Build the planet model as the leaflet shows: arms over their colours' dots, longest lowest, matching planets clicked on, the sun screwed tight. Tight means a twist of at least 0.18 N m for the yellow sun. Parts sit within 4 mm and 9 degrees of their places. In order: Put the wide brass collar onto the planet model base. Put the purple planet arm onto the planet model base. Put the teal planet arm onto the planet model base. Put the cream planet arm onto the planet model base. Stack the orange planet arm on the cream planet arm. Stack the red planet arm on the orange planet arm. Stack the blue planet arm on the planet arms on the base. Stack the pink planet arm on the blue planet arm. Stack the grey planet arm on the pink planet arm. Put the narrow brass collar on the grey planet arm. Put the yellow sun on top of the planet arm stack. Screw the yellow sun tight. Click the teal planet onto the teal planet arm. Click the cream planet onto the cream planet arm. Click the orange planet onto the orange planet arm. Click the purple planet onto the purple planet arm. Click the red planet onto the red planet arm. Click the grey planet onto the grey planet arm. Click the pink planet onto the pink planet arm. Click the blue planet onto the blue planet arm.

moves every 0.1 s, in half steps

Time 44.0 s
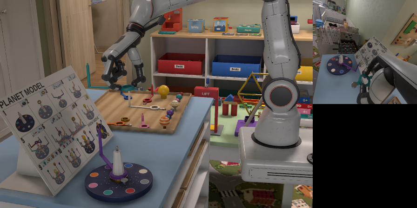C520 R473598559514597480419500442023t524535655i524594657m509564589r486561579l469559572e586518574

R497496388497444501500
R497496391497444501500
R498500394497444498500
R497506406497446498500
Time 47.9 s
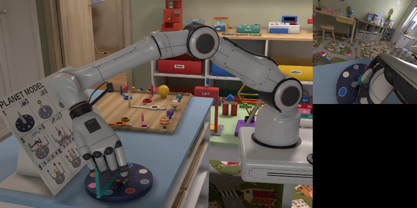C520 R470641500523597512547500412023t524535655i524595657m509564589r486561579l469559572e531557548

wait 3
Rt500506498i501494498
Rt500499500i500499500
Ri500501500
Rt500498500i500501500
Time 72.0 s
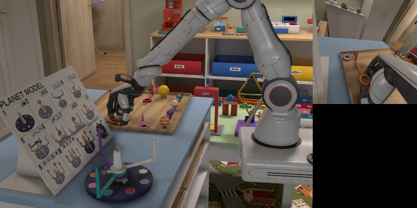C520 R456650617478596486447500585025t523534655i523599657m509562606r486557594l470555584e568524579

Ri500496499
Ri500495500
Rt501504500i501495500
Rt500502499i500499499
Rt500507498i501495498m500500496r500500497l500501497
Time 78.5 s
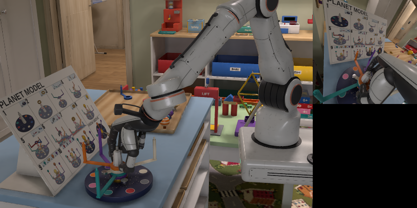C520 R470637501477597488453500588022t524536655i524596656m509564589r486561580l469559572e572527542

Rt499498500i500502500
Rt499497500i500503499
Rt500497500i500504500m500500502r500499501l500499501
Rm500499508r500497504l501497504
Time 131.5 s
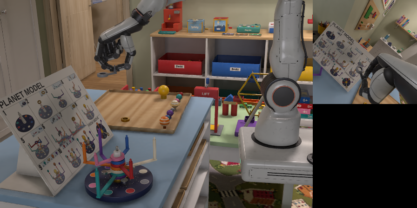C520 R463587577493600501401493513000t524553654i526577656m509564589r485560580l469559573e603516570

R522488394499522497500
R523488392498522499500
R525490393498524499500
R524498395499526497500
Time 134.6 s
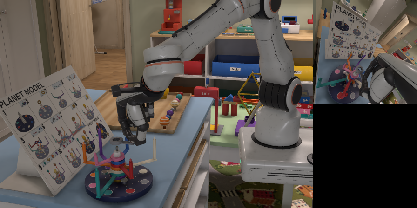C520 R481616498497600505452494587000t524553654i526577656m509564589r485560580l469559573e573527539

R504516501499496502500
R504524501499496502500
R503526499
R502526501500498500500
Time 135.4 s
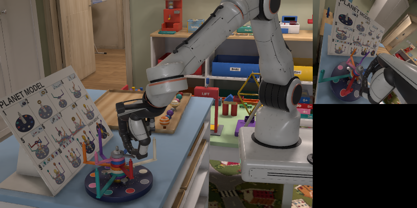C520 R481626498497600505450494586000t524553654i526577656m509564589r485560580l469559573e572528538

hold
hold
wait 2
Rt501505498i501495498
Rt501500500i500499500
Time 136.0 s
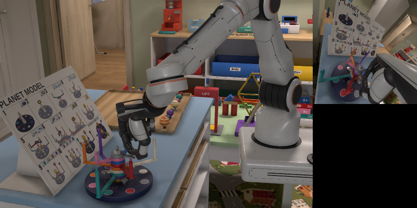C520 R481626498497600505450494586000t524552654i526578656m509564589r485560580l469559573e572528538

Rt500499500i500501500
Rt500498500i500502500
Rt500498499i500502499
Rt500498499i500503499
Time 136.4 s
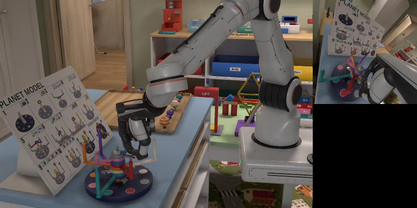C520 R481626498497600505450494586001t525550654i526580656m509564589r485560580l469559573e572528538

Rt500492500i499510500m500499506r500500504l501498503
Rt499487501i498514500m500498510r500498505l501497505
Rt499487500i498516500m500498511r501496506l501497508
Rt499491500m499500508r500498507l500499505
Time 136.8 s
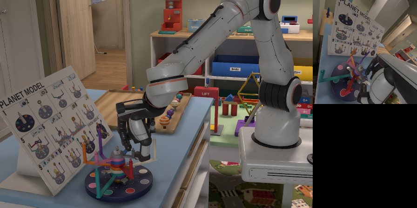C520 R481626498497600505450494586022t524536654i524597656m509561600r486557586l470556579e572528538

Rm499500506r500499506
Rt500499501r500501505l501500502
R502492501m500500502r500500503l501500502
R502480501r500500503l501500502
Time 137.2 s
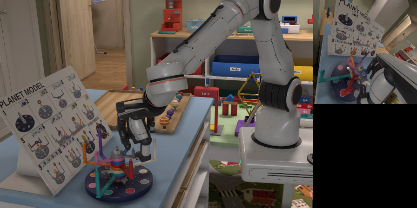C520 R481625498497600505450494586025t523534655i524600656m509561605r486557592l470556582e572528538

R502462501l500500502
R501446503
R500448522499502502500
R494462554498504503500
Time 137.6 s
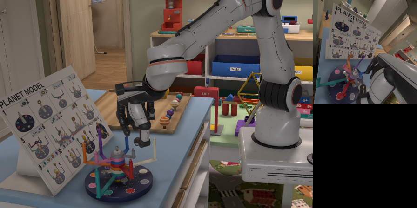C520 R481615501495600504450494587025t523534655i524600656m509562605r486557594l469556584e575526541

R491484584498504503500l501500501
R489504597498506503500
R489518601497508505500
R489524604497508505500
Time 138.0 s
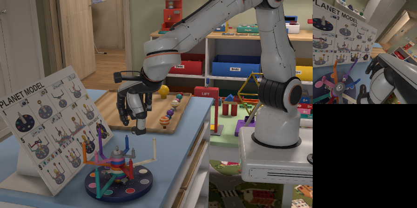C520 R478617522493600501454496589025t523534655i524600656m509562605r486557594l470556585e579521552

R489522601497506505500
R487522603498508506500
R489520604498508506500
R490520602498508506500
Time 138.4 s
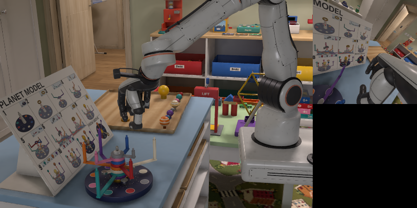C520 R475622544490599498459497591025t523534655i524600656m509562605r486557594l470556585e583519559

R489522604498508506500
R489522604498508506500
R489522601498508506500
R489522601500506507500
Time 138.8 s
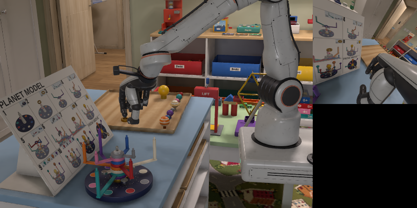C520 R472627566486599496464499593025t523534655i524600656m509562605r486557594l470556585e586518565

R487522603500506507500
R489522604500508507500
R489522604500508507500
R489522604500508507500
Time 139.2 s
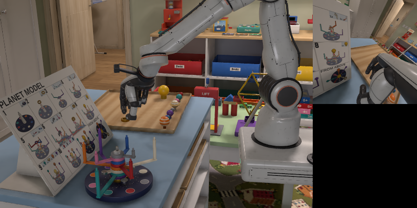C520 R470632586483598495468499595025t523534655i524600656m509562605r486557594l470556585e585518568

R489522604498508506500
R489524601500508507500
R490522600500508507500
R489522597500508507500
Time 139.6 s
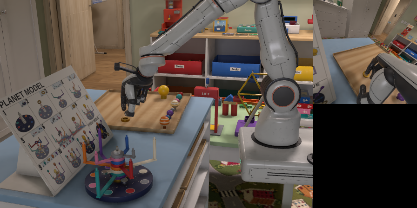C520 R467637608479597493472501596025t523534655i524600656m509562605r486557594l470556585e580519572

R491518584501506506500
R492514565501506506500
R496506541
R499502519
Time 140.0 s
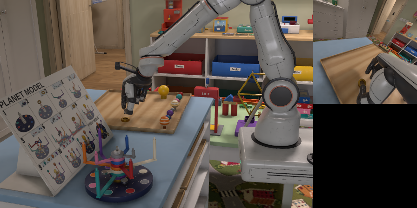C520 R465640622475597492476501597025t523534655i524600656m509562605r486557594l470556585e576520576

hold
hold
R501498498
hold
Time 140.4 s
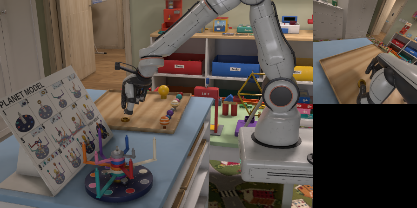C520 R465640623475597493476500597025t523534655i524600656m509562605r486557594l470556585e576520576

hold
hold
hold
R501498498
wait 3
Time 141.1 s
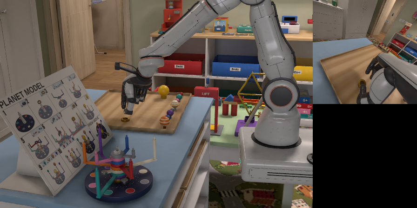C520 R465640622475597494476500597025t523534655i524600656m509562605r486557594l470556585e576520576

R501516498
R501534498500498500500
R503536499
R502526501
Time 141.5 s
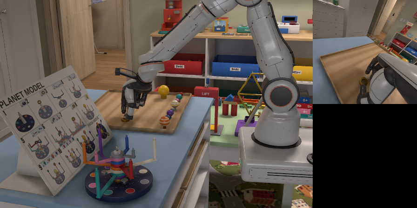C520 R465645622475597493475500597025t523534655i524600656m509562605r486557594l470556585e573522577

R502522501
R502520501
R503510499
R501502498
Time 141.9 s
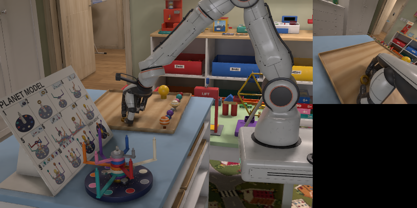C520 R465650622475597493475500597025t524534655i524600656m509562605r486557594l470556585e570523578

hold
Rt500499500
Ri500500501
hold
Ri499500501
R502500501500498500500
hold
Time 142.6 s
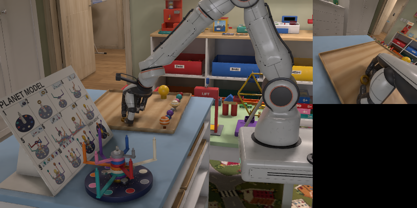C520 R465650622475597493475500597025t523534654i523599656m509562605r486557594l470556585e570523578

hold
Rt500504500i500497500
Rt501506500i501495500
hold
Ri501495500
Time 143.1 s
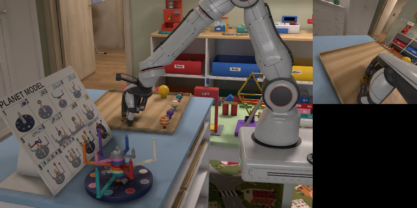C520 R465650622475597493474500597018t524539655i524595656m509562605r486557594l470556585e570523578

Rt500502500i500496500
Ri500496500
Rt500498500i499500500
Rt500502499i501496499m500500498r500500498l500500498
Rt500507497i501492497m500500495r500500496l500500496
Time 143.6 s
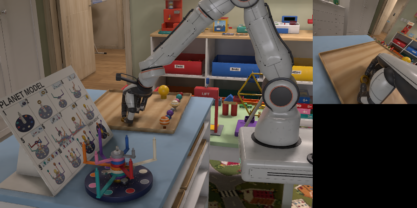C520 R465650622475597493474500597017t524539654i524592656m509562605r486557594l470556585e570523578

Rt501511496i502489495r500500496l501500496
R501496498m500500495r500500496l501501496
R501486498t501512497i502489496m500500496r500500496l501501496
R501474496t501508498i501493498m500500496r500500496
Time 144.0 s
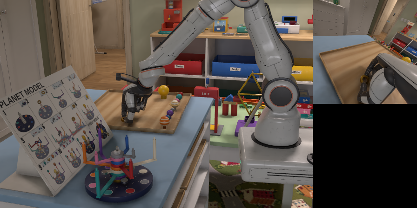C520 R465649622475597493474500597014t524540654i525590655m509562598r486557588l470557579e571522577

R503470478t501505499i501496499m500500496r500501496l500501497
R503472453500498500500m500500496r500501496l500501497
R503472429500496500500m500500496r499501496l500501497
R505468411500494500500t500506498i500494498m500501496r499501496l500501497
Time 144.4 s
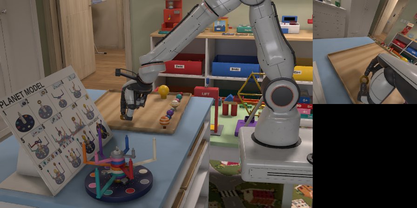C520 R465644615475597493474500596014t525541655i525590656m509562593r486558584l470558575e576520574

R505466404500494500500t500507497i500493497r499501497
R505466401498494499500t501509497i501492497m500502498r500502498l500501498
R505468401497494498500t501510496i502491496r500502499
R505466401497494498500t501511496i502490496r500502499
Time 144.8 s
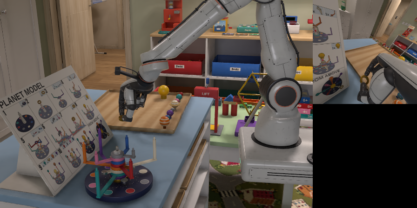C520 R466636591475597493470499595015t524541655i525590656m509564589r486559580l469559572e582518569

R505466404498494499500t501512495i502489495r499502499
R505466404498494499500t501513495i502488495
R504464399496492499500
R505466401497492498500
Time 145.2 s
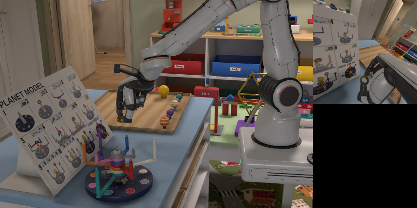C520 R467628570475596492466499594015t524541655i525590656m509564589r485561579l469559572e586518566

R505466401498494499500
R503466400498494499500
R503466400497494498500
R504466403497492498500
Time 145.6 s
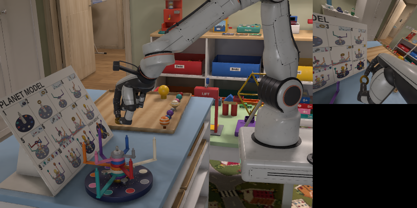C520 R468621548476597491463499593015t524541655i525590656m509564589r485561579l469559572e586518563

R504466406
R505464401497494501500
R504466403498492499500
R504464403498492499500
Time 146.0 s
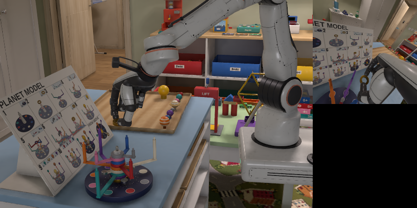C520 R468614527476597490458499591015t524541655i525590656m509564589r485561579l469559572e584519558

R504466403498494499500
R504474406497494501500
R503504417496494499500
R502534433
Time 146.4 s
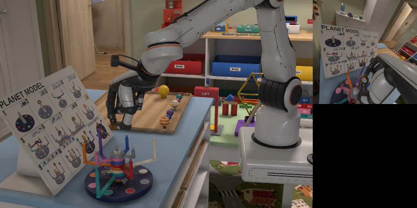C520 R469609508476597489455499590015t524541655i525590656m509564589r485561579l469559572e579521550

R500548461
R500544486499498502500
R502526501
hold
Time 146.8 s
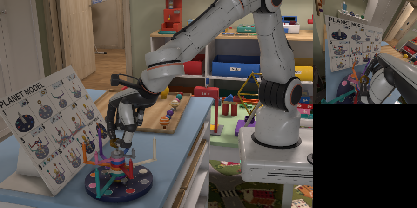C520 R469619501477597489454500589015t524541655i525590656m509564589r485561579l469559572e576524546

hold
R501498503t501510496i501492497m500500499
Rt501506497i500495498
hold
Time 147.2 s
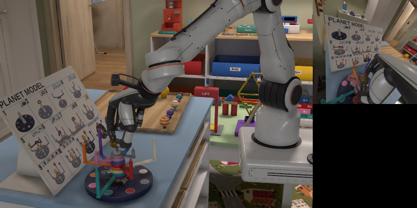C520 R469619501477597488454500589015t524541655i525590656m509564589r485561579l469559572e576524546

hold
hold
hold
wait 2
R504508505500496500500
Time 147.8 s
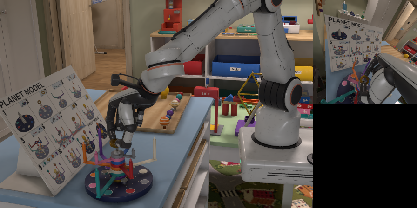C520 R469619501477597488454500589015t525541655i525590656m509564588r485561579l469559572e576524546

R505518506500492500500
R503520502
R502518501t500508497i501493498
R502518501t500506498i501495499
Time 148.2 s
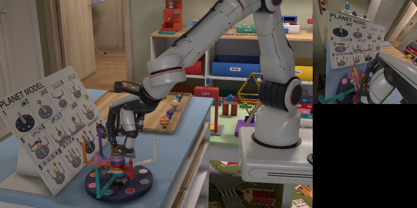C520 R469624501477597487451500587015t525541655i525590657m509564588r485561579l469559572e576523546

R502516501i501495498
R502512504t501507498i501494498
R502504504t501509497i501493497
Rt500510497i501492497
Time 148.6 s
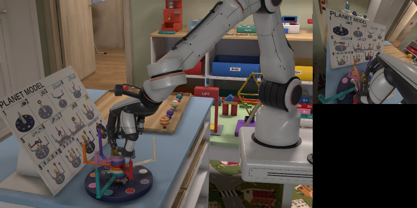C520 R470625501477596487451500587015t525541654i525590657m509564588r485561579l469559572e576524546

Rt500511497i501491496
Rt501512496i502489495
Rt501513496i502488495
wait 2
R501504503t500507498i501494498
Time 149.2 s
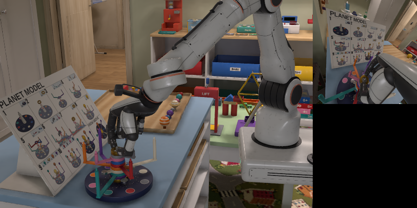C520 R470625501477596487451500587015t525540655i525589657m509564588r485561579l469559572e576524546

Rt500500499i500499500
Rt500499500i500501500
Rt500498500i500502500
Rt500498501i500502500
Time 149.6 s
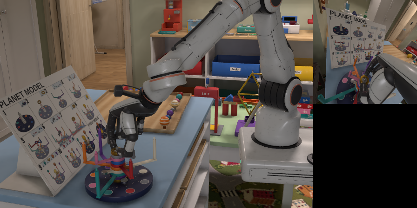C520 R469626501477597487451500587017t525539654i525591657m509564588r485561579l469559572e575524546

Rt500497501i500503500
Rt499493501i499508500m500498506r500498505l501498505
Rt498492501m500497510l500498505
Rt498497499i499505499m500499512r501496506l501497508
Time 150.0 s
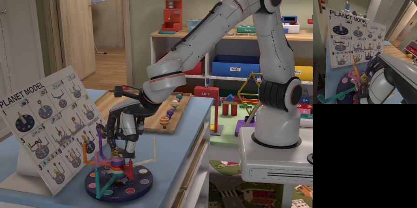C520 R469626501477597487451500587026t524532655i524598657m509562594r485559584l469558576e575524546

Rt499501499m500500509r500499507l500499505
R502490501t500503499m500501506r500499506l500501504
R502478501r500501505l501500502
R502464504t500501500m500500502r500500503l501500502
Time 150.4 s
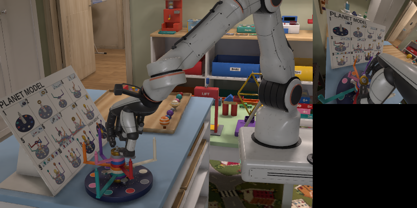C520 R470624501477597487451500587026t524533654i523600656m509562604r486557591l469557582e576524546

R503452509r500500503
R503448517l500499502
R505454525
R504470522l501499501
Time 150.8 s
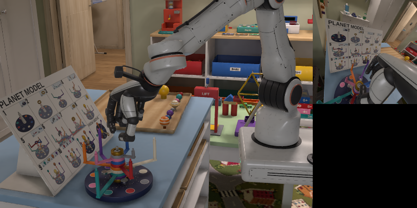C520 R470615504477596487451500587026t524534654i523600656m509562605r486557594l469556584e580521550

R504484512
hold
hold
hold
Rt500497505i500505507m500500506
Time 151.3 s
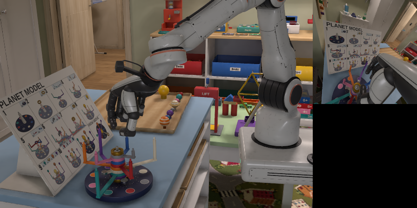C520 R470612506477597487451500587026t523534654i523600656m509562605r486557594l470555584e581521551

Rt500484517i501520519m499504529
Rt501468522i506537521m498533559
Rt500461514i506535511m499567560
Rt499470503i508523501m502578537
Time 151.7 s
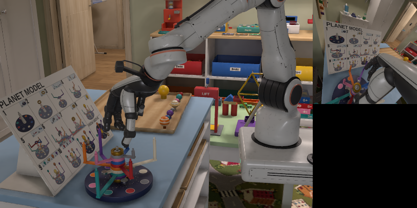C520 R470612506477597487451500587094t524501677i528638679m506595667r486557594l470555584e581521551

Rt498485499i506509499m502544513
Rt498493499i504505499m501524501
hold
hold
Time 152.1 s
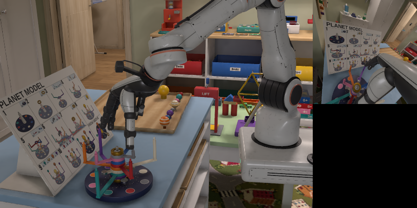C520 R470612506477597487451500587136t522485675i534648677m509647679r486557594l470555584e581521551

R501498506498498499500t500502500i500499500m500501499
R506500531498492499500t500511502i500494501m500494500
R511502561499486497500t500516502i500489501m500488500
R516504586499482494500t499515501i500493499m500488500
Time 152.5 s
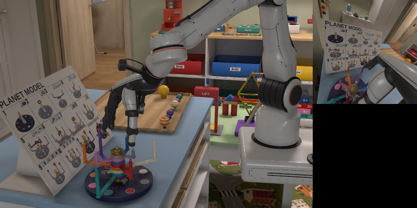C520 R471613512479597486446501584124t522495677i533639680m509642678r486557594l470555584e584519556

R516504601499478494500t500510500i500496498m500488500
R518506607499476494500t500509500i500494499m500488500
R520506608501476496500t500511500i500489500m500488500
R518506607501478496500t500511500i500489500m500488500
